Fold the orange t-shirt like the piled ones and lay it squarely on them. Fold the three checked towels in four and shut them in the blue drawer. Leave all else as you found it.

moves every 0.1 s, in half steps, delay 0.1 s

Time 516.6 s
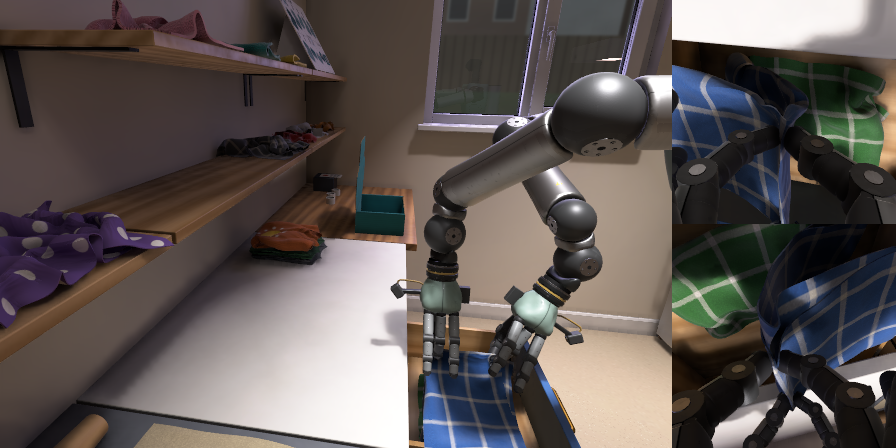C518 R580623414447585494482482403000t500484644i523587642m500501646r477577645e605526482 L553621417501598482518518597000t500508644i523423645m500491645r477422645e582507378

R511516539505500497500 L509514539506500499500
R511516539505500497500 L509516539506500499500
R510516537505500497500 L508514535506500501500
R511514530505500497500 L509512533506500501500
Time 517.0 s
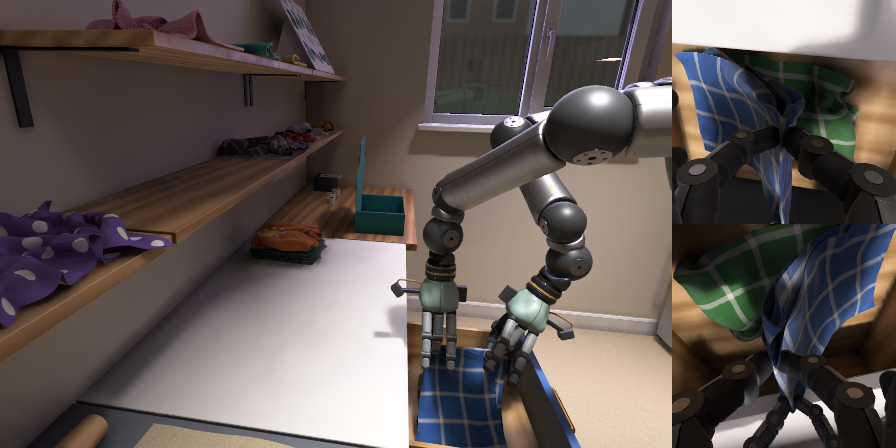C518 R582627423449586498482487403000t500484644i523587642m500501646r477577645e606526487 L554625426501599486518514597000t500508644i523423645m500491645r477422645e583511383

R507510523 L505508523504500499500
R506506517502500500500 L503506516504500499500
hold
R505500503 L502500502
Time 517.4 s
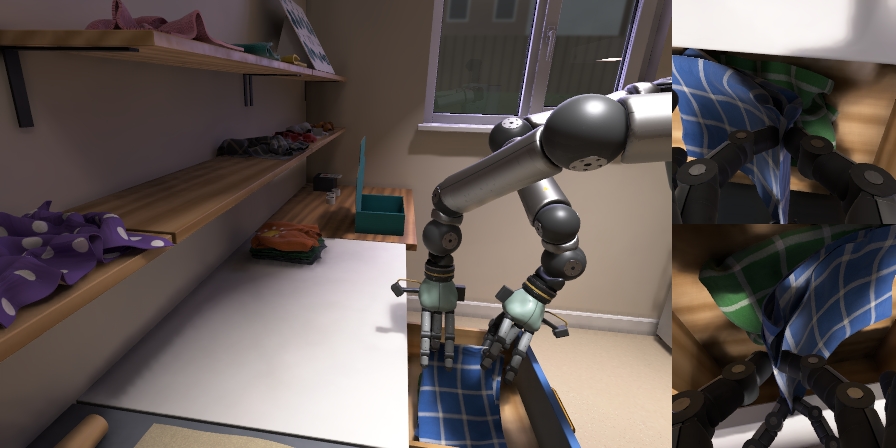C518 R583629428450587499482489402000t500484644i523587642m500501646r477577645e606527490 L555627431502599489518510598000t500508644i523423645m500491645r477422645e584513386

hold
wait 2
R503502505502500498500 L503500503
R505506511e499494504 L502504510
R506510519 L504510518
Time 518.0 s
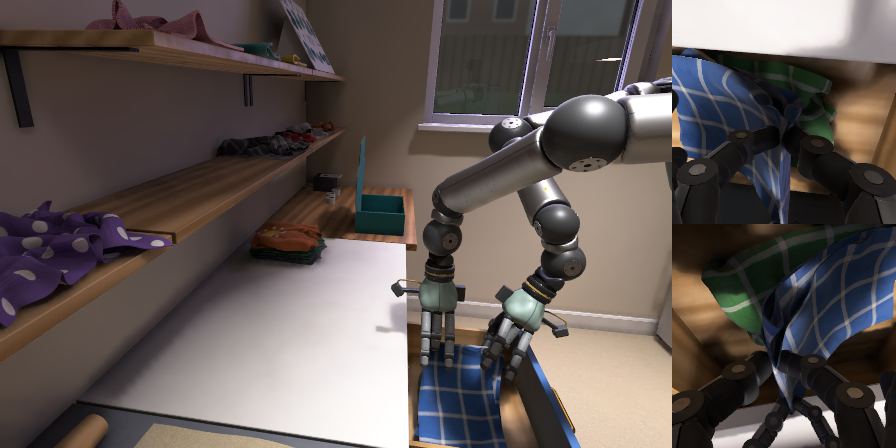C518 R583629428451587500482490402000t500484644i523587642m500501646r477577645e606527491 L555627431502599489518510598000t500508644i523423645m500491645r477422645e584514386

R508512525502500500500 L505512523502500500500
R508516529503500497500 L508514529
R509518531 L509516531504500501500
R509518533502500498500 L509518533
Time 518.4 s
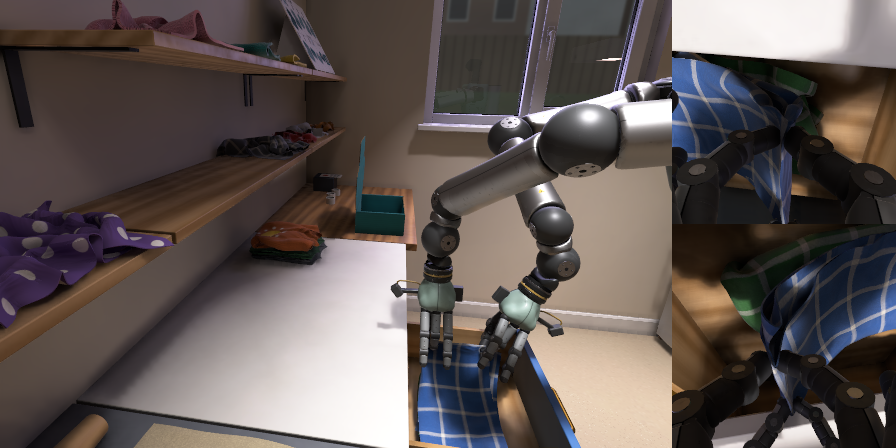C518 R584632433452588501482491402000t500484644i523587642m500501646r477577645e607527494 L556630436502599490518509598000t500508644i523423645m500491645r477422645e586517391

R509518533504500499500t500528485m500460467 L507518533
R509520533t500523489i500501499m500466475r500499500 L509518533502500500500e522536534
R509518533502500498500t500526487m500462470 L509518531504500499500e521536528
R508516529t500529484i500502498m500459465 L506516527e523528532
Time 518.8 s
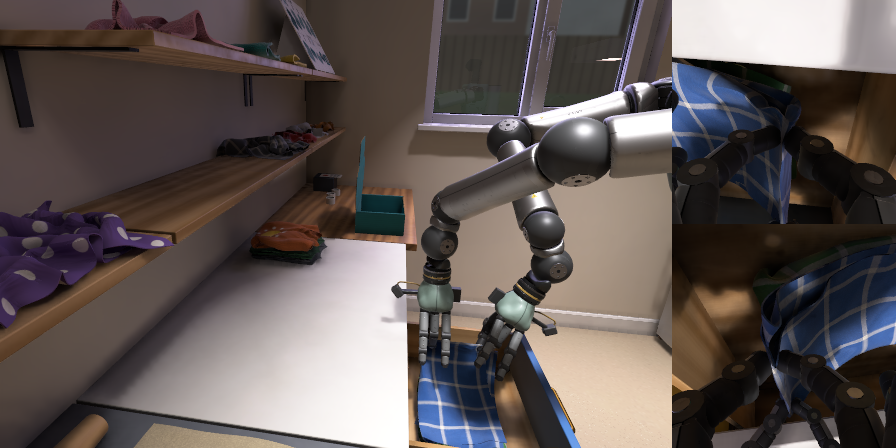C518 R585637441453588503482493402000t500484644i523586642m500501646r477577645e608528499 L557635444502600492518507598000t500508644i523423645m500491645r477422645e589522397

R506514525502500498500t500526487m500462470 L506514525e526526533
R506510519t500529484m500459465r500501500 L506510519e524526525
R505508515t500530483m500458463e508506517 L505506511e518522518
Re507508513 L503502505
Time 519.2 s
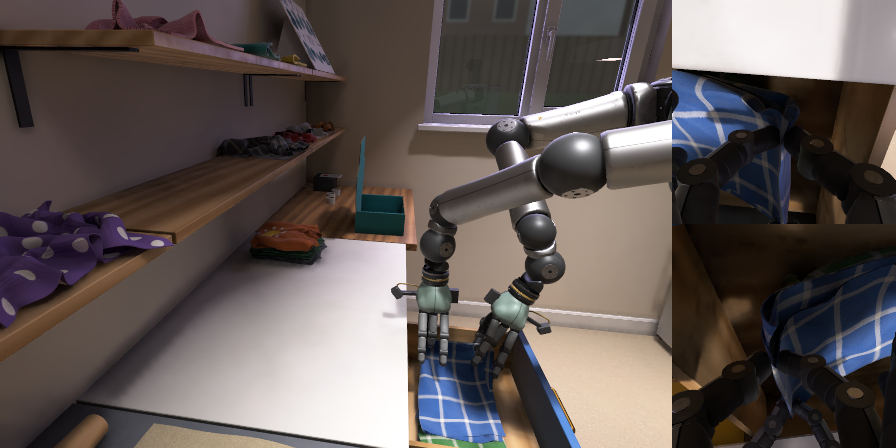C518 R586640446454589503482494402000t500484644i523583643m500501646r477577645e609528503 L558638450503600493518506598000t500508644i523423645m500491645r477422645e594528403

Rt500527485m500461467
Rt500530483m500458463
hold
Ri500505497 Lt500471481i500499500m500542468
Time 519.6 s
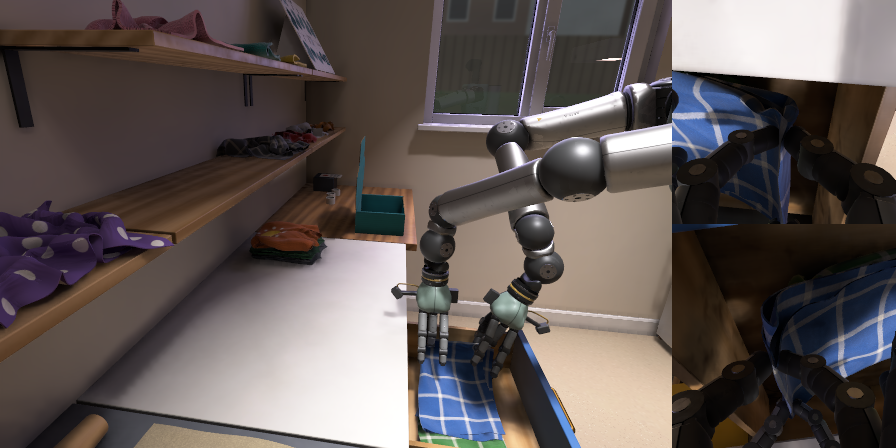C518 R586641447454589503482494402000t500484644i523583643m500501646r477577645e610529504 L559639451503600493518506598000t500508644i523423645m500491645r477422645e595529404

Rt500521489m500471477r500507497 Lt500481488i500493497m500531480r500494497
Rt500503498i500510493m500500495r500515491 Lt500502498i500486492m500506496r500483491
Rt500490501i500513490m500522501r500523485 Lt500518501i500480487m500485501r500481489
Rt500487501i500512491m500526501 Lt500520501i500483488m500481501r500485490
